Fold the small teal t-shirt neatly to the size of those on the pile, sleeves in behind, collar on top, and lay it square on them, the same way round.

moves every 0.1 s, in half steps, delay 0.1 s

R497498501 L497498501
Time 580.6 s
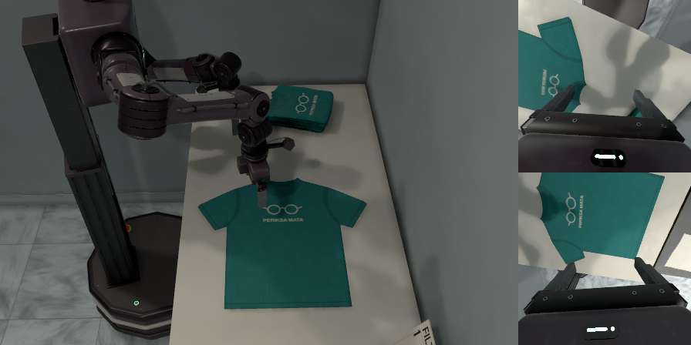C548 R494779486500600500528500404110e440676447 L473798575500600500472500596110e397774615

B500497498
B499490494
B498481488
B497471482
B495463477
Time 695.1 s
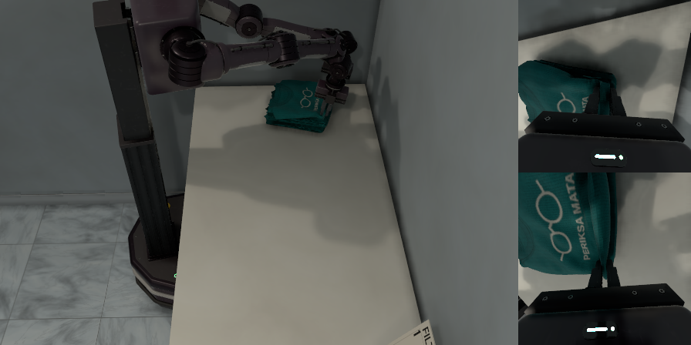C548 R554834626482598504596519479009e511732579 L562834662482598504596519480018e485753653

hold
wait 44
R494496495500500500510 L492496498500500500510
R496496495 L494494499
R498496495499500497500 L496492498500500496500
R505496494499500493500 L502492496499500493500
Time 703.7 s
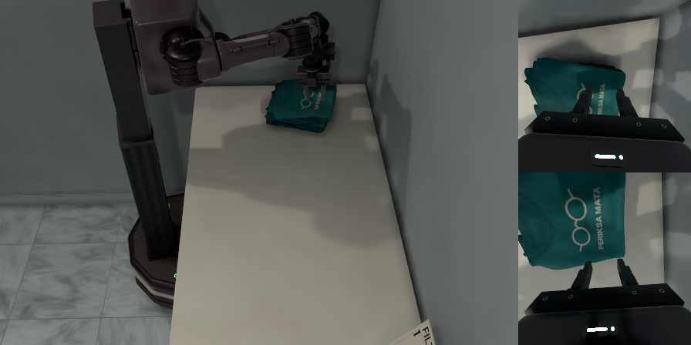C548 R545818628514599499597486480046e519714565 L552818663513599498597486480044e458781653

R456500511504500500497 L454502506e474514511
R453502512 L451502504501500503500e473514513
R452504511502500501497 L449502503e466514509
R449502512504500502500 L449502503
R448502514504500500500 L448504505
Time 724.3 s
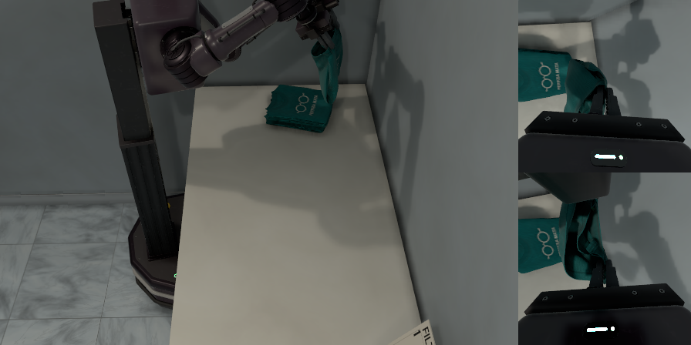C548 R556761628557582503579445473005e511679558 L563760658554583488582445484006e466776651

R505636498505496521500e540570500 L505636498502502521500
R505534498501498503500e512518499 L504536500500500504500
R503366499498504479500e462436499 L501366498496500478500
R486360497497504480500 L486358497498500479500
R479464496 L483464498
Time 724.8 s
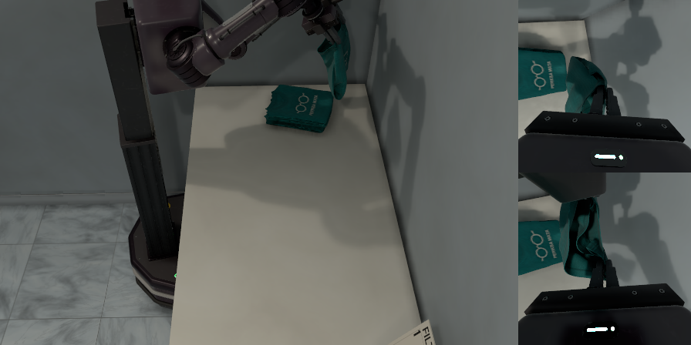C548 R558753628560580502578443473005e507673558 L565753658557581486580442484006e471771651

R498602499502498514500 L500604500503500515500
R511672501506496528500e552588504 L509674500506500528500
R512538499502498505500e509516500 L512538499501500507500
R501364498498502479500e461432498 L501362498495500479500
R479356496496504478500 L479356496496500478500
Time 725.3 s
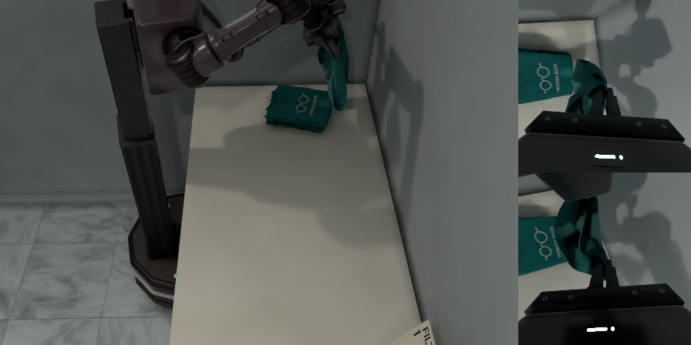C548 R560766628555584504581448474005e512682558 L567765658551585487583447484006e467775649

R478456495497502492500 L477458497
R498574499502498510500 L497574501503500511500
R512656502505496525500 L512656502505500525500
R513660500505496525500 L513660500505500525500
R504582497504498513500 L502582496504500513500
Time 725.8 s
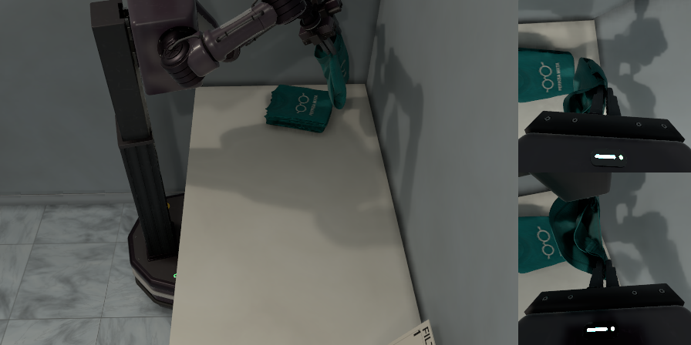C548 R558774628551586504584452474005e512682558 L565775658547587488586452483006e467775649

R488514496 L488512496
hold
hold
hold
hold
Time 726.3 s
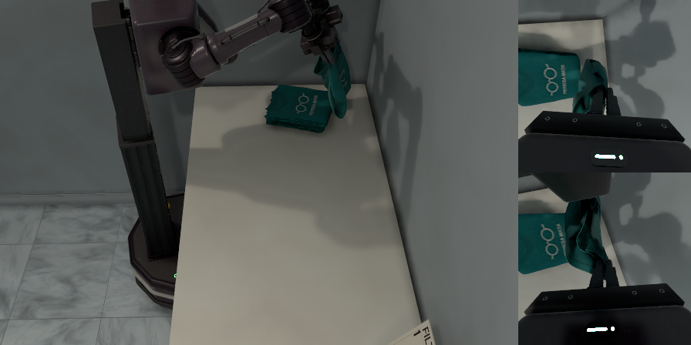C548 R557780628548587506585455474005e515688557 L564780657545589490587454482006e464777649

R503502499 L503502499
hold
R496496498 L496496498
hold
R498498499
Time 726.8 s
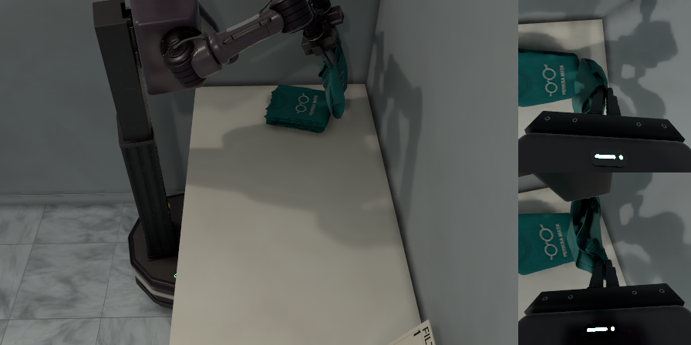C548 R558780628548588506585455474005e515688558 L565780658544589490587454482006e464777649

hold
hold
L498498499
hold
hold
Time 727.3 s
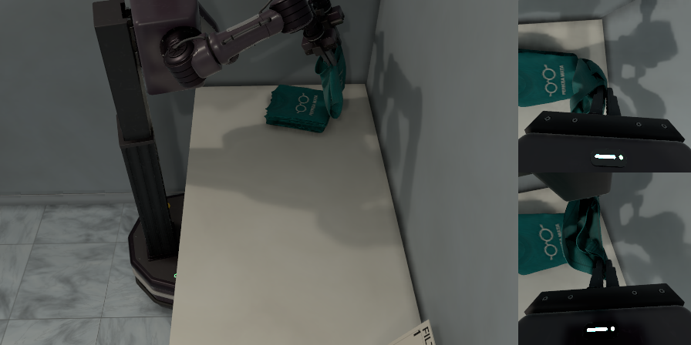C548 R558780628548588506585455474005e515688558 L565780658544589489587455482006e464777649

hold
hold
hold
hold
hold
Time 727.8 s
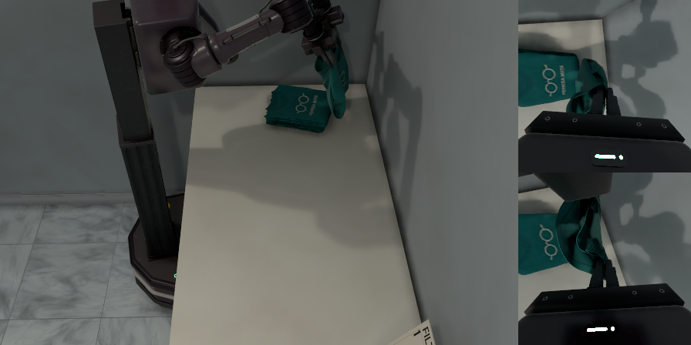C548 R558780628548588506585455474005e515688558 L565780658544589489587455482006e464777649

hold
hold
hold
hold
hold
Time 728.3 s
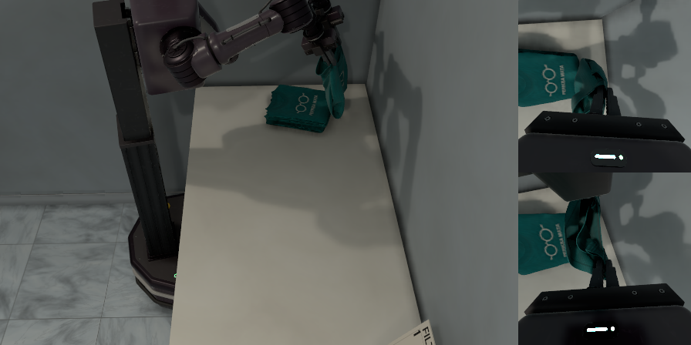C548 R558780628548588506585455474005e515688558 L565780658544589489587455482006e464777649

hold
hold
hold
hold
hold
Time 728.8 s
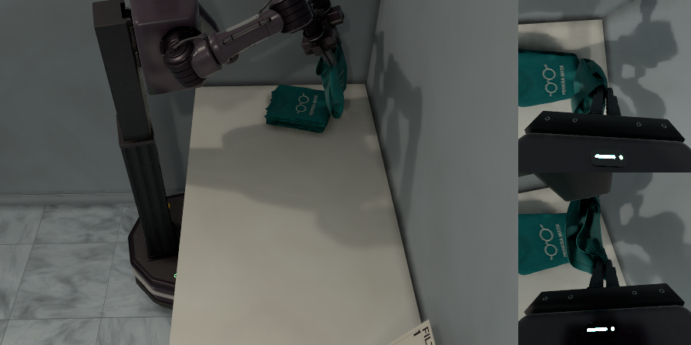C548 R558780628548588506585455474005e515688558 L565780658544589489587455482006e464777649

hold
hold
hold
hold
hold
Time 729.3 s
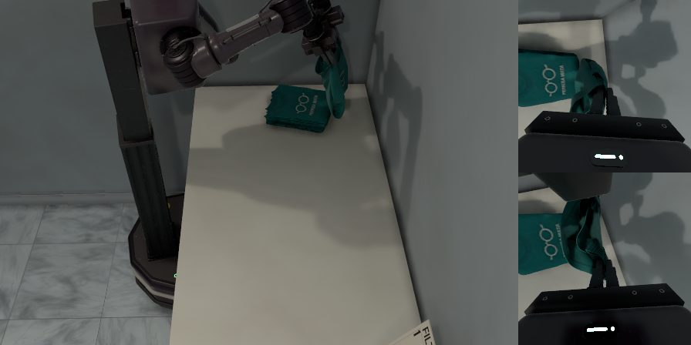C548 R558780628548588506585455474005e515688558 L565780658544589489587455482006e464777649

hold
hold
hold
hold
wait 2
R496506498 L496506500
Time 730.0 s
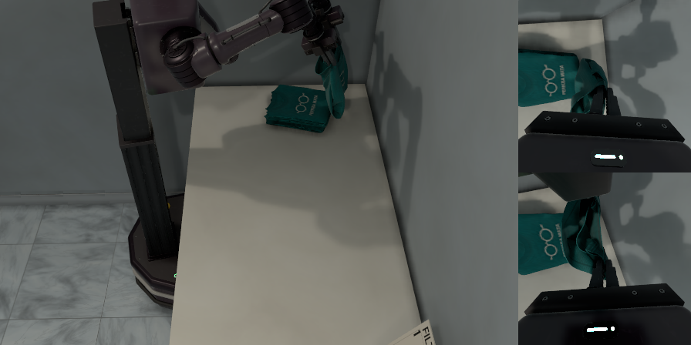C548 R558780628548588506585455474005e515688558 L565780658544589489587455482006e464777649

R496512500 L494512499
R493516501 L493516501
R490520502 L493518501
R488522501 L488522501
R486522502498500499500 L484522501
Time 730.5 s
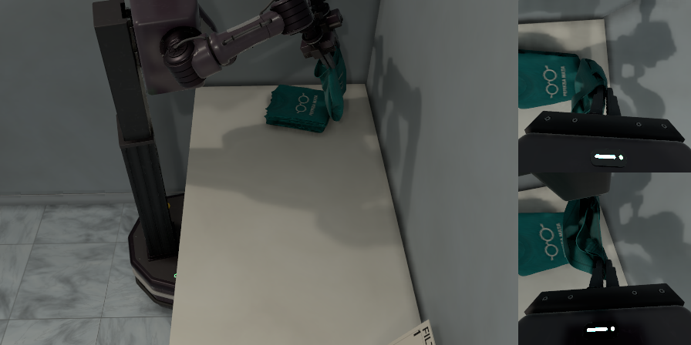C548 R557784628548588506585455474005e516690559 L564784658544589489587454482006e462778648

R481522502497500501500 L480520503
R476520503 L478520504502500501500
R470520505 L472520506
R465520507499498502500 L465520507502500501500
R459520506 L461520507
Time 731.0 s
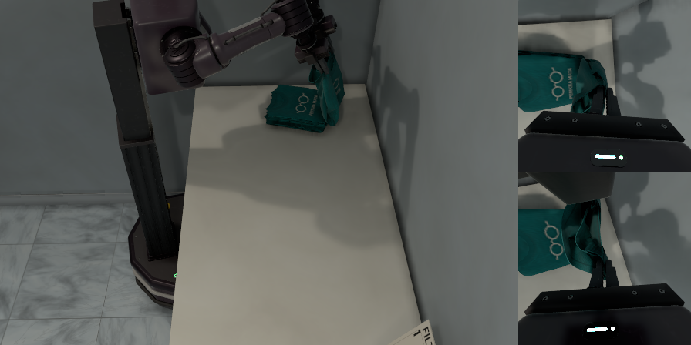C548 R552791629547588505586455474005e516693562 L559790659544589490587455482006e456782647

R456520507499500502500 L456520507502500501500e470514505
R458522508498500504500 L456522507501500503500e470514507
R458526508e495512522 L458526508503500504495
R458528508500500504500 L460530508503500504500
R458530508500500504500 L458530508503500504500
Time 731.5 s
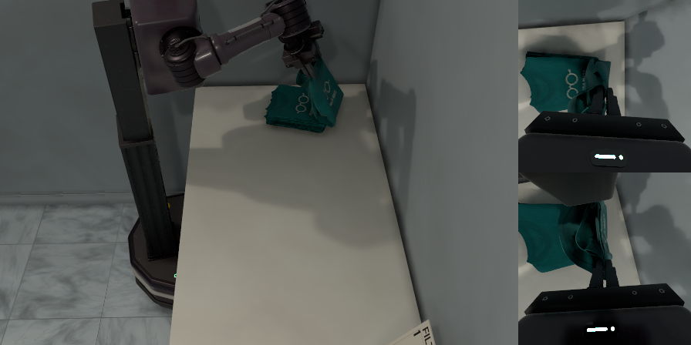C548 R539798632545589504587457475005e515697568 L546798662542590492588457481006e444788647

R459530506500500504500 L458530508503500504500
R458532508498498504500 L458532508502500505500
R458532508497498505500 L461534507502500505500
R461534507499500506500 L461532507503500504500
R461534507499500506500 L461534507504500506500
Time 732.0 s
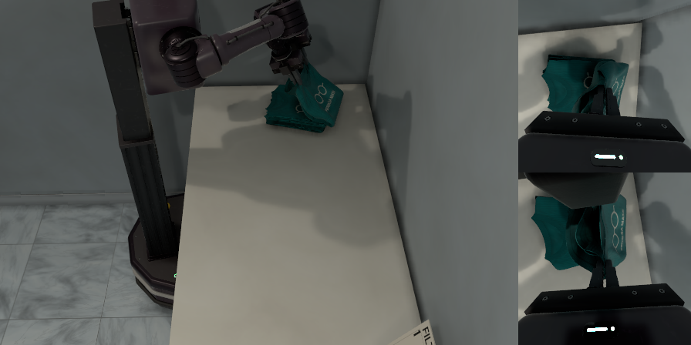C548 R529806634541591503589461477005e515703572 L536806664539592493590461481004e435790646

R461534507499500506500e494524520 L461534507503500508500
R461534505501500507500e493522521 L461534507502500505500
R463534506501498507500 L463534506502500505500
R466534505499498506500 L467534503504500506500
R469534504499500506500e499540506 L469534504504500506500
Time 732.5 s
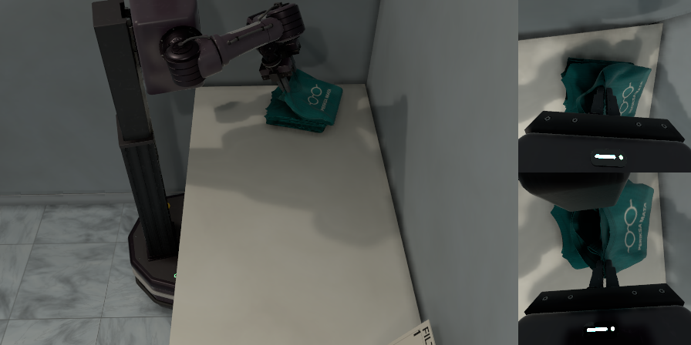C548 R519816636535594502591466477005e513709578 L526816666534594495592466480004e425791645

R471532503500500509500e504546497 L470532505503500508500e492502498
R476532503500498509500e501538498 L473532504503500508500e488502505
R479530502500498509500 L477530502503500508500
R479528502500500509500 L479530502503500508500
R480526503501500507500e499534497 L481528502503500508500
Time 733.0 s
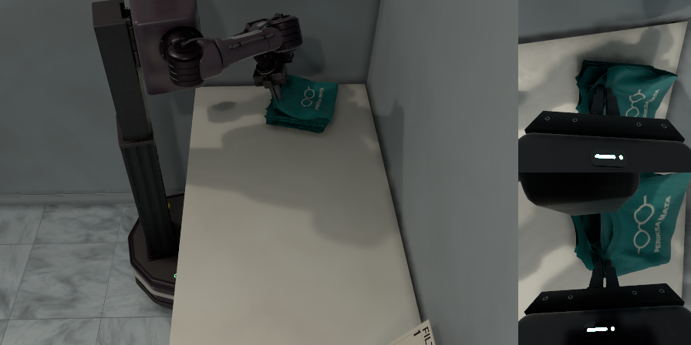C548 R512826638528596502594473478005e513719579 L519826668527596497594473479004e419792645

R484524501501500507500e503538490 L484524501503500508500
R488522498503498508500e503528490 L487520500503500508500
R489520499503498508500e501518494 L488520501503500508500
R491516500501500507500e497514501 L491516500502498505500
R491514500499500506500e497512501 L491512500502498505500
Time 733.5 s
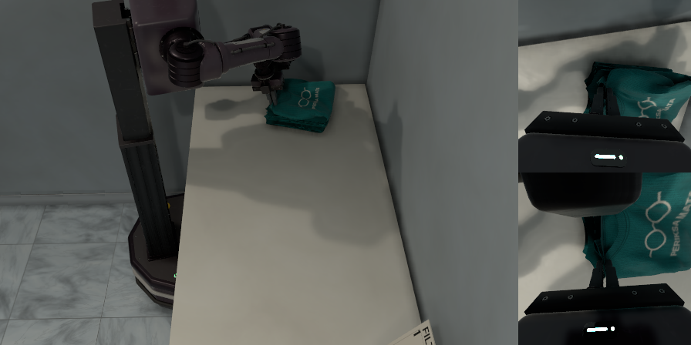C548 R508833638521598502596480479005e513726577 L515833668520598499596480479004e418792648

R494506499e499510497 L494506499
R496502498e500502500 L498502499
R497500496502500501500e501502498
hold
R499500497
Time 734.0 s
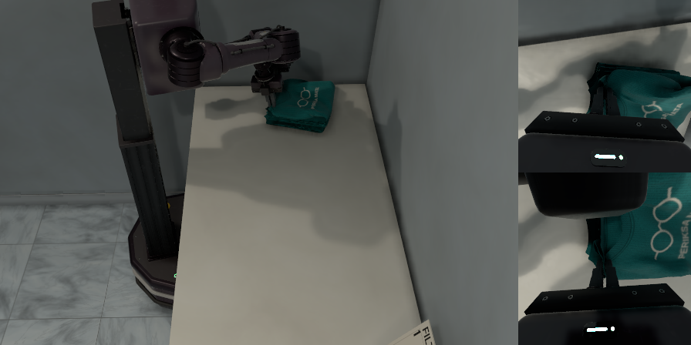C548 R507835639519598502596482479005e513728577 L514835669518598500596483479004e418791649

hold
hold
hold
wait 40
R496500498499500502515 L496498498501500503516
R496500500500500504529 L496498500501500503530
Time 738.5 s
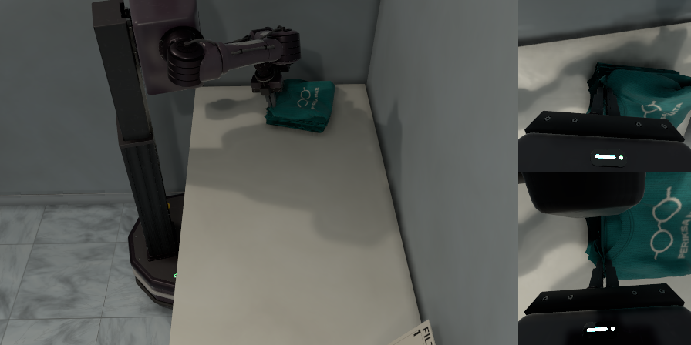C548 R507835639518598502596483479005e513728577 L514835669517598500596483479004e418792649

R493500501502500505500 L493500501502500505500
R489498499503500508529 L487500500502500510536
R482496500503500511500 L481498502503500513500
R480496503503500513500 L479496501503500513500
R480498503502498510500 L481496502503500508500
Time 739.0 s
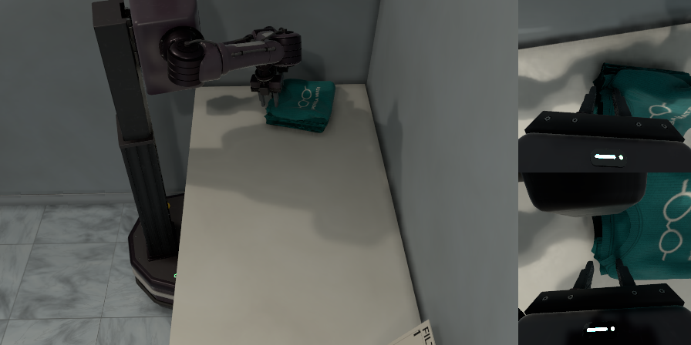C548 R504835639511599504597490479041e514728575 L511835669509600501597491479037e418792654

R484498501502500505500 L486498502502500505500
R486496502502500505500 L486498502502500505500
R487496500502500505500 L487494500502500505500
R488494501502500505500 L487494500502500505500
R489492499502500505500 L490492502502500505500
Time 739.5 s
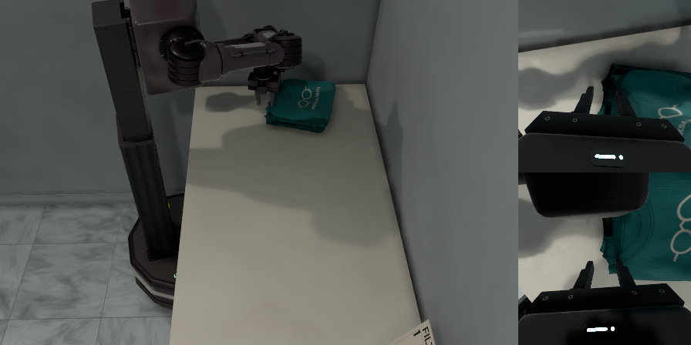C548 R500834640504600505598497479041e514729574 L507834670504600503598497479040e417791658

R495490497 L494488499
R499484497 L499484497
R499476497 L499476497
R501470498 L501470498
R502470496499500497500 L504468497499500497500
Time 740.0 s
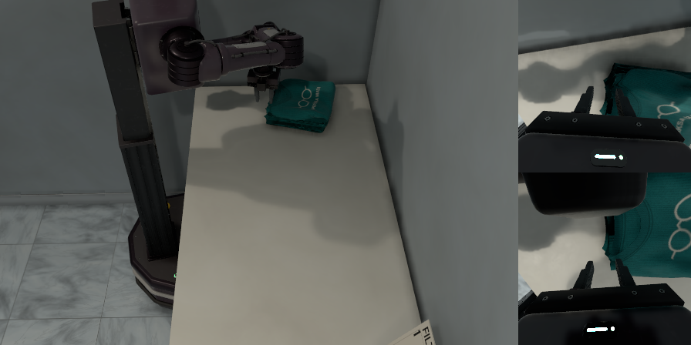C548 R499830640502600506598499479041e515728573 L506830670502600504598499479040e417791661

R507470495 L509470496497500496500
R521470490499500497500e506474492 L522470493497500496500
R535470484497500496500 L534468491499500497500
R548472482498500495500 L548470489499500497500
R555476481 L556476488497500496503
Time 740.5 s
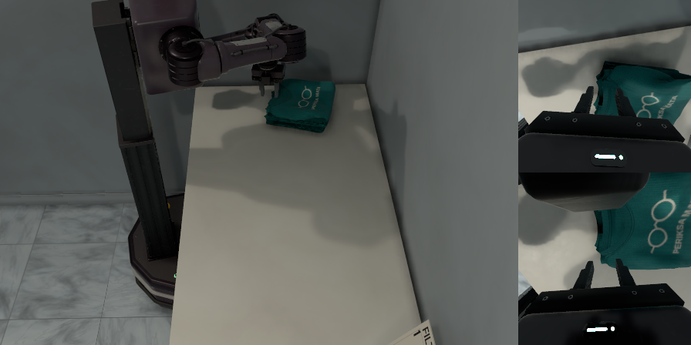C548 R507821638506600504598495479041e517721570 L514821669505600502598496479040e426790661

R556482479499500497500 L557482486497500496500
R554488478497500496503 L556488488
R551494479 L553494489
R550498481499500502500 L550498490
R550500481 L548498489500500500500
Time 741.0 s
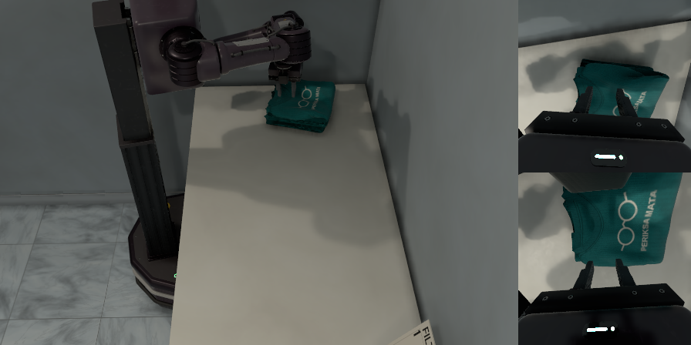C548 R521818633507600503598493479044e519718565 L528818666506600500598494479043e438789660

R550498481499500502500e502490492 L549498487
R548498482 L550498490499500502500
R547498484499500502500 L548498491
R547498484 L548498491
R545498483 L546498490500500500500
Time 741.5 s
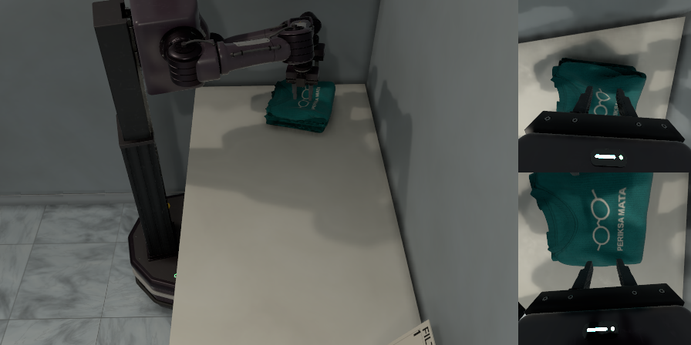C548 R535818629505600502598495479044e520716562 L543818664504600500598496479043e451784657

R542498484497500501500 L543496491
R540498484 L540496492500500500500
R537498485 L538498492
R533498488500500500500 L533498492500500500500
R520498492 L519498494
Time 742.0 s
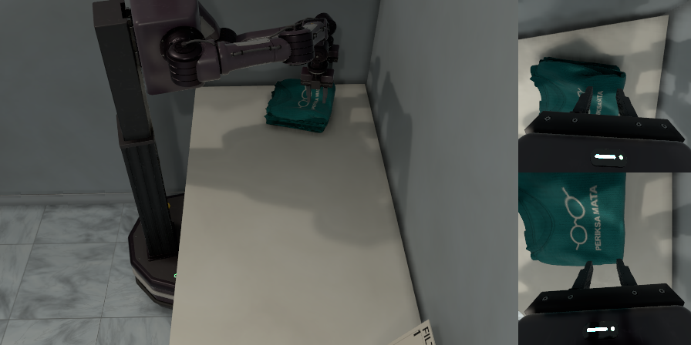C548 R548818625504600501598496479044e520717562 L556818662503600500598497479043e465777655

hold
R496498498
hold
hold
L498498499
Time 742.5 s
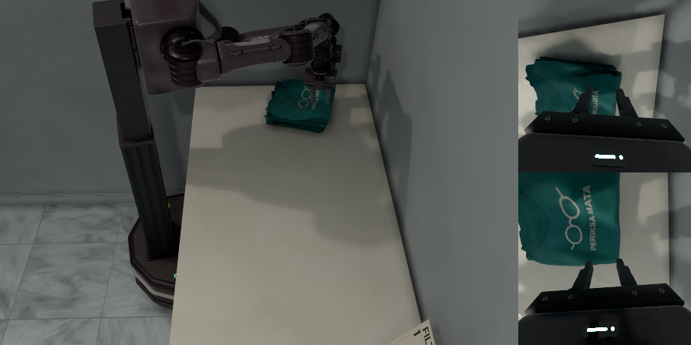C548 R549818624504600501598496479044e520717562 L557818662504600500598496479043e465776655

hold
L497496501
hold
hold
hold
R495504497499500502503 L492506498499500502508
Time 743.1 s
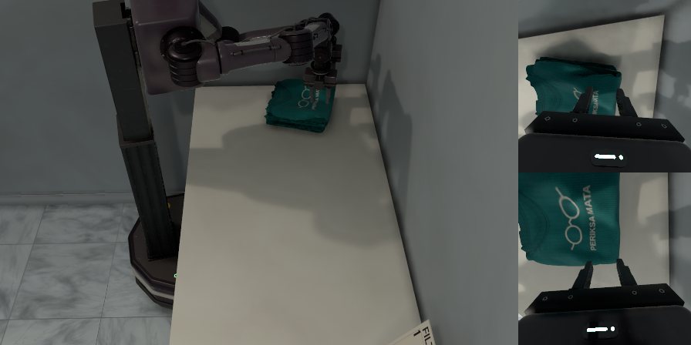C548 R549818624504600501598496479044e520717562 L557818662504600500598496479043e465776655

R492512498499500502505 L487512495499500502517
R489518499501500503500 L483518494501500503500
R489522499500500504507 L482520495501500503524
R490524497 L486524497501500503500
R491526500499500502500 L489526499501500503500
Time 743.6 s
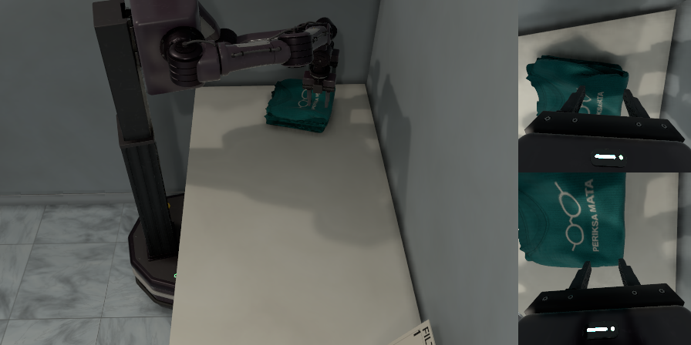C548 R547823624501600501598499480051e520719563 L553823661501600500598499479071e463778654

R496528500499500502500 L493528501
R496530498 L495528504
R497526501 L497526505
R497522501 L498522504
R497518501 L498518504
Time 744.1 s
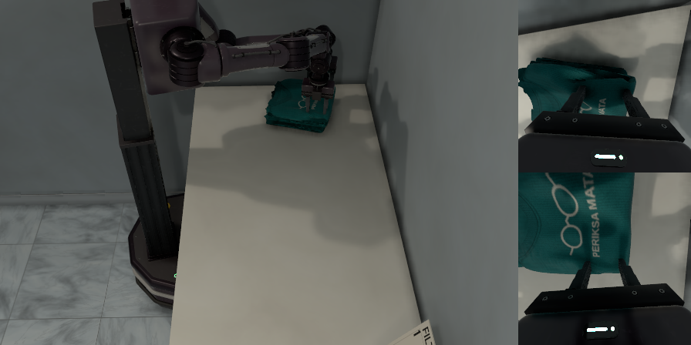C548 R547831625500600500598500480051e518725566 L552831662500600500598500479071e462779654

R499516502 L500516504
R498512504 L500512504
R500508504 L500508504
R498506504 L498506504
R498504504 L497506501
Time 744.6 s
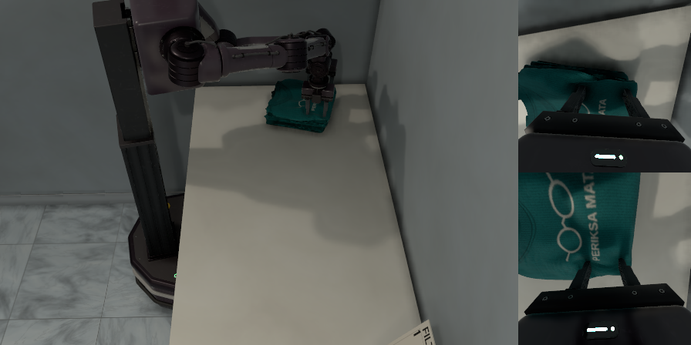C548 R547835626500600500598500480050e517728568 L553834663500600500598500479070e463778653

hold
L498500499
R498492499 L497492501
R496484498e502488501 L496484500
R495474497499500497500e504480497 L496476500501500498500
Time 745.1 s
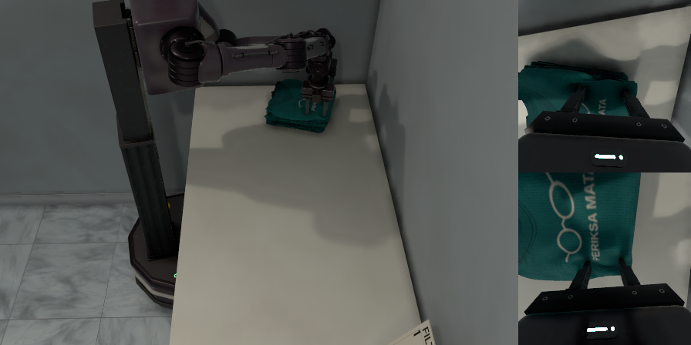C548 R547834626500600500598500480050e517728569 L553834663500600500598500479070e463778654

R495468497e503478495 L496470500
R495464497 L496464500499500497500
R495464497499500497500 L496462500499500497500
R495466497 L496464500499500497500
R496468498 L496468500
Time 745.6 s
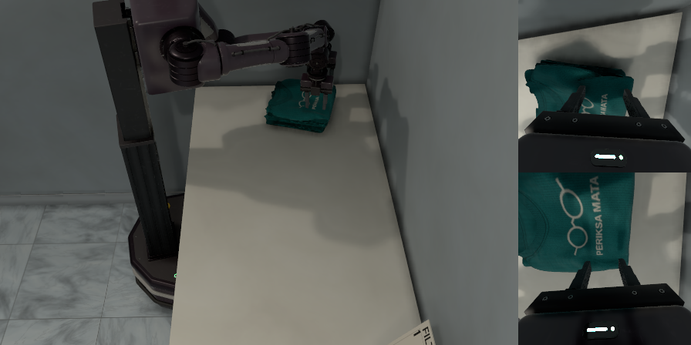C548 R546826626502600499598497480051e518722566 L552825664502600500598498479071e461779655

R495472497501500498500 L496474500
R495478497 L497478501501500498500
hold
R498496499 L498496499
hold
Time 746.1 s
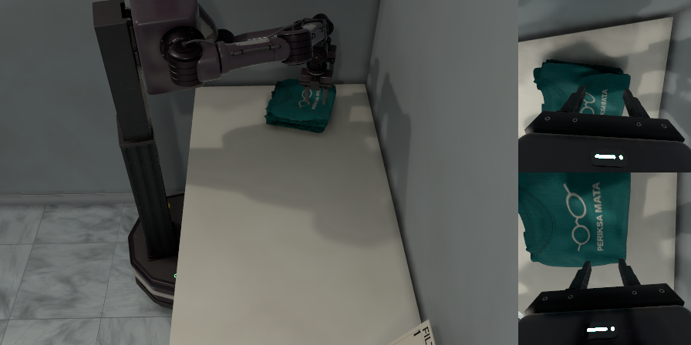C548 R545820626503600500598497480051e519718564 L552820664503600500598497479071e461779655

hold
hold
hold
R495498497
hold
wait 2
